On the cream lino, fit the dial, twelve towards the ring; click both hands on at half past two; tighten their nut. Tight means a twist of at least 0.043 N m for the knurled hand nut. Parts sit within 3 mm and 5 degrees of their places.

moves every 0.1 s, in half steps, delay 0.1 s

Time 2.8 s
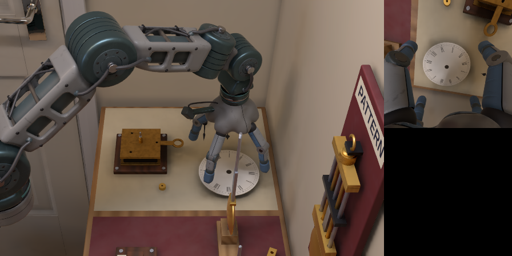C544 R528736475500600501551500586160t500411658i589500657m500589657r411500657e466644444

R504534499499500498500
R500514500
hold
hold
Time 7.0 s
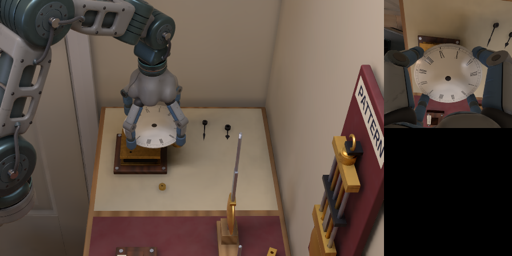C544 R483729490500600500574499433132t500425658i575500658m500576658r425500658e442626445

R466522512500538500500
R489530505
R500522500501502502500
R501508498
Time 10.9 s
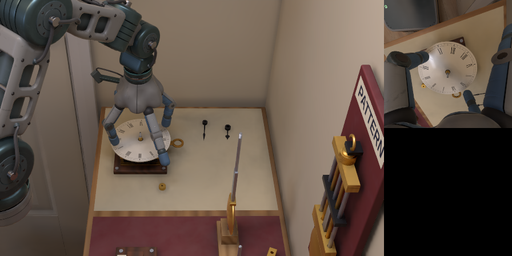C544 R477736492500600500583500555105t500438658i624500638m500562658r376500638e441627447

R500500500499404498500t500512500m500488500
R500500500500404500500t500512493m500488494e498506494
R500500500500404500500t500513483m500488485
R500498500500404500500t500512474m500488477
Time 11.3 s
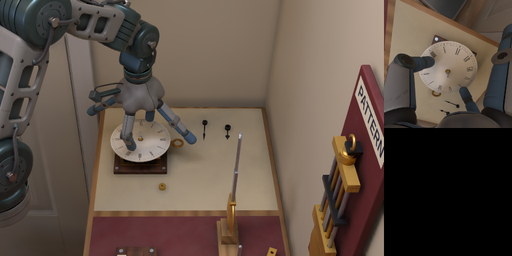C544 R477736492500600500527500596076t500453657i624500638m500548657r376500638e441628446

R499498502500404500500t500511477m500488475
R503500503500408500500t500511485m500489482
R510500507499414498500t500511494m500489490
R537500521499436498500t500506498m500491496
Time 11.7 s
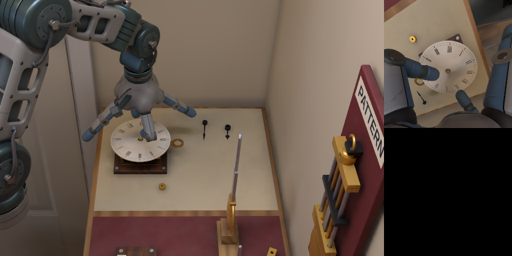C544 R477736492500600501459499591045t500469629i624500638m500533631r376500638e441629446

R575500539500468500500t500505500m500494499
R601502550t500501500m500499499
R611502554t500504498i499500501m500495497r502500501
R610500552499500498500t500501500i500500499m500499500r501500500
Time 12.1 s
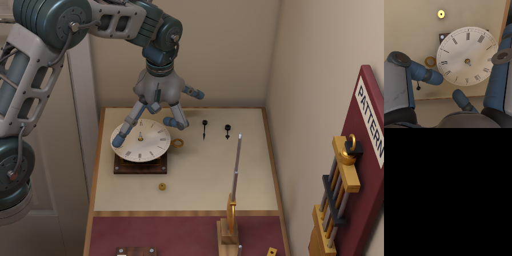C544 R491736499500600500434499575030t500476627i624500638m500525627r376500638e449634453

R614500551t500503498i498500501m500494497r502500502
R616504550t500499501i501500499m500501501r499500499
R618510550t500500501m500500501
R598532539
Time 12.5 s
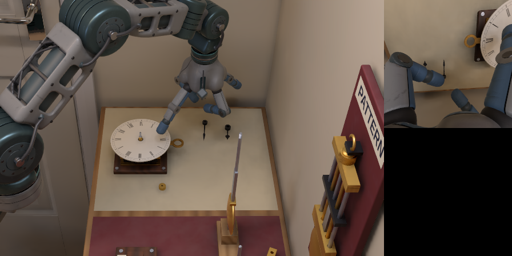C544 R515736510499600500433500574024t500478626i623500639m500521625r377500639e464647466

R563560524
R532570510501500498500m500500501
R513558503
R508538498
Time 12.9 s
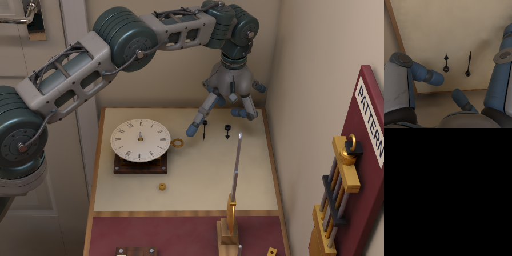C544 R529747516499600500432500574026t500478628i625500638m500522627r378500640e473662475

hold
hold
Rr497500497
hold
R503512497r496500496
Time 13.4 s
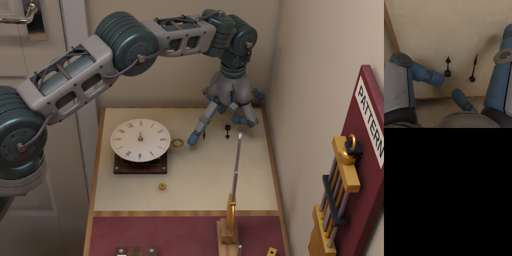C544 R530751516500600501431500573026t500478628i625500638m500522628r379500641e474664475

R503530495498508501500r494500495
R503542495r495500495
R503544495r495500495
R505534495t500505500m500495500r497500497
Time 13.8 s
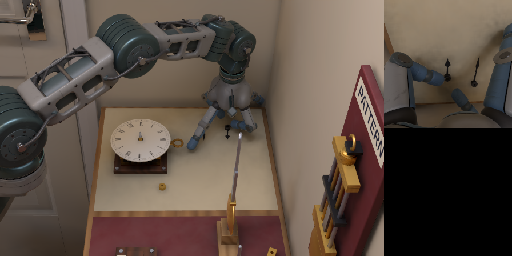C544 R530756516501600500432500573026t500478628i625500638m500522628r378500640e474667476

Rr498500498
Rt500505500i498500502m500495500
Rt500505500m500495500
Rt500505500m500495500
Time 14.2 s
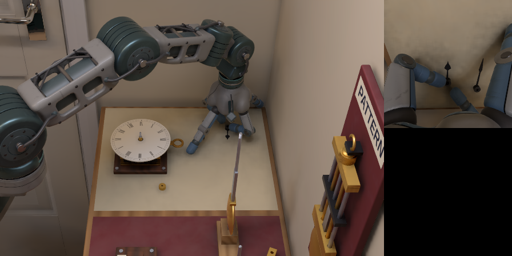C544 R530759516502600501432501573017t500483628i627500636m500518628r378500640e474668476

Rt500505500m500495500
Rt500505500m500495500
Rt500505500m500495500
Rt500501499m500499499
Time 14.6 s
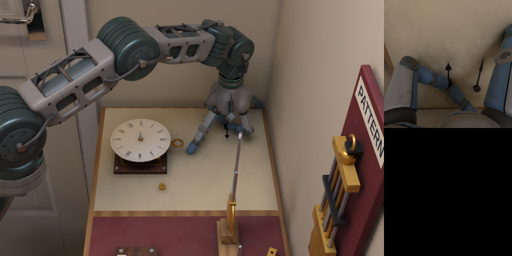C544 R530759516502600501432501573006t500488628i627500635m500513628r378500640e474668476

R505508495t500501497i496500504m500497496r499500500
R505500495t500502495i494500506m500495493r502500502e504510499
R505492495t500503496i493500506m500494494r506500505e501506496
R505486495499506502500i493500507r507500505
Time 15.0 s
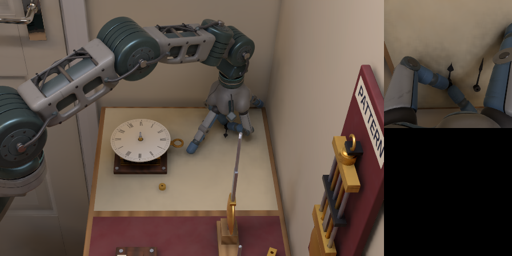C544 R530758516501600501432500573006t500488627i625500637m500513628r379500641e474668476

R503472495t500503498i493500506r507500505
R499454498499502502500i493500505r507500505
R486434496500496500500i493500505m500495496r507500505
R467418486500490500500t500502499i493500505m500497498r507500505
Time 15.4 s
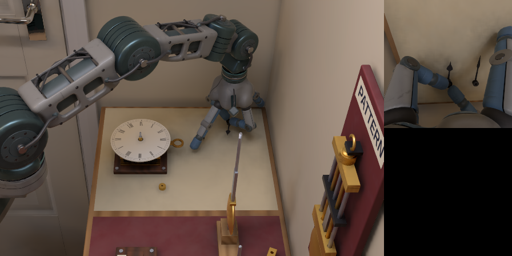C544 R531753515500600500433500574006t500488627i617500644m500513628r387500646e474666475

R440424473501488502500i493500505r506500504
R414452462499486502500i493500505m500497497r505500503
R396480455498484501500t500502498m500496497r504500502
R388494450498484501500t500503498i496500502m500496496r505500503
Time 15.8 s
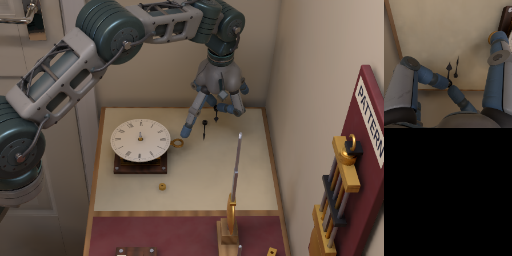C544 R519739510501600500427500568006t500488628i609500650m500513628r394500651e466650467

R388500450501486502500m500495496r505500503
R388502450501486502500t500503497i497500502m500495495r505500503
R391500452499486502500i495500503m500494495r504500502
R396500455499486502500i495500503
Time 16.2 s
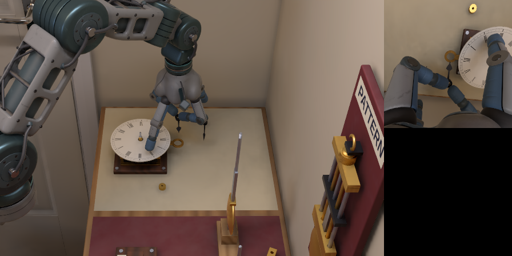C544 R496738500501600500420501559006t500488628i605500652m500513628r399500654e451636455

R417502463499486502500i498500501r502500501
R445506476499484502500
R472506489499488502500i499500500m500495496
R491504496501494502500t500502498i499500500m500497497r499500499
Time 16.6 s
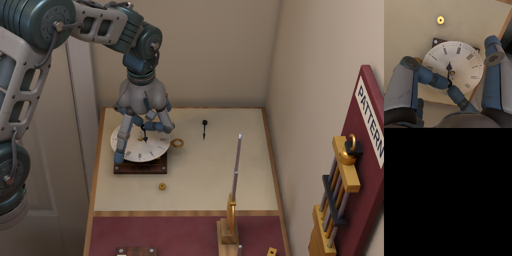C544 R478738492501600500414501550006t500488628i601500655m500513628r402500656e441630447

R498500501501498502500t500502499i502500499m500497498r495500497
Ri505500497r493500496
Ri506500497r493500496
R500502500493494506500i505500497r494500497
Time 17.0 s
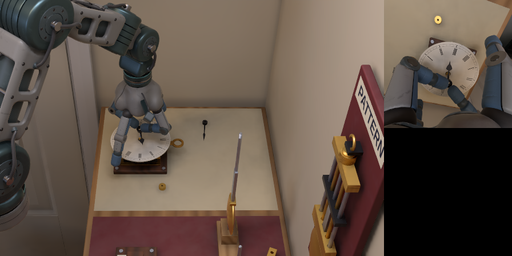C544 R477739492500600500412500548006t500488628i602500654m500513628r399500654e441630447

R500504500481484514500
R500510500479482514500
R500516500488490508500t500502498i502500499m500497497r499500499
R499518498i501500500
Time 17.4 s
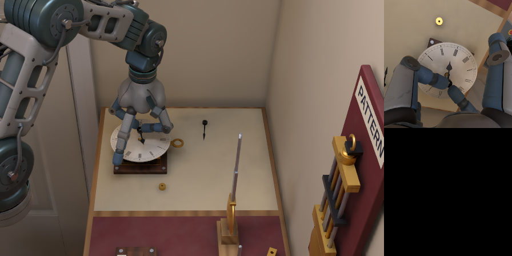C544 R477740492493599490408498540006t500488628i607500651m500513628r393500651e445632453

R502518499500500500500i501500499
R500518500
R500514500i502500498r499500500
R500510500507500496500i501500500
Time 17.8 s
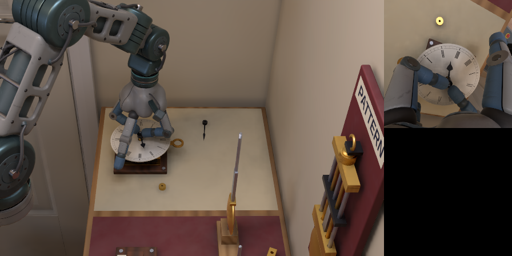C544 R477744491492599488408497539006t500488628i608500650m500513628r392500650e446634455

R500504500519500486500t500501499e480494464
R498500501523500485500
Ri503500498
R498502501504500499500t500502498i505500496r501500500
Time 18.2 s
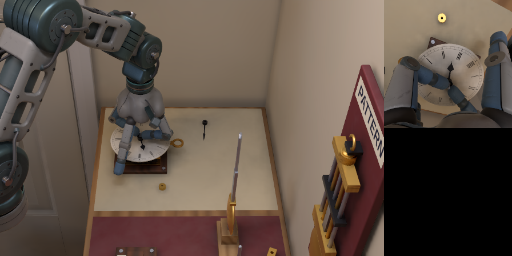C544 R477745492499600498408500539006t500488628i609500650m500513627r391500650e443633450

R500500500t500503498i504500497m500497497r502500501
Rm500497498r503500501
R500500500500498500500t500502498i498500501r501500501
R500500500500496500500m500498498
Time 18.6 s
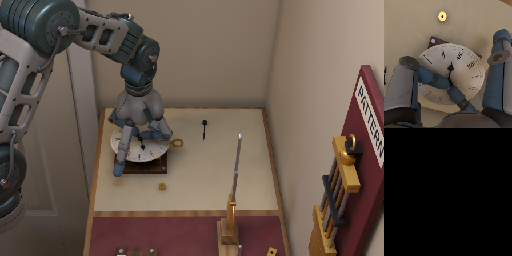C544 R477745492500600500408500539006t500488628i613500647m500512627r393500651e443633449

R500500500500496500500r498500499
R500500500500496500500i497500502
hold
R500500500500498500500
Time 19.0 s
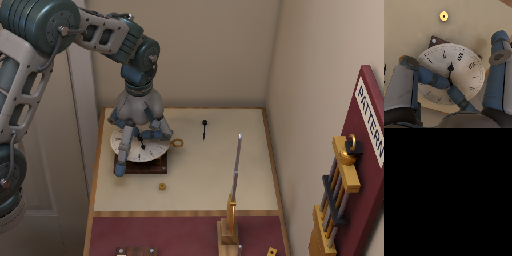C544 R477745492500600500407500536006t500488628i611500649m500512627r393500651e443633449

hold
hold
R500508500t500503498i499500500m500496497
R500514500t500504497i497500502m500494496r504500502
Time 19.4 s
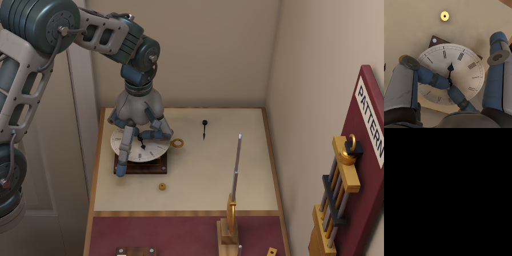C544 R477745492500600500406500535006t500488627i609500650m500512627r392500650e443633449

R498520501i495500503m500494496r506500503
R498528501t500505497i493500504m500492495r507500504
R498534501t500506496m500491494r506500503
R498536501i495500502m500490494r505500503
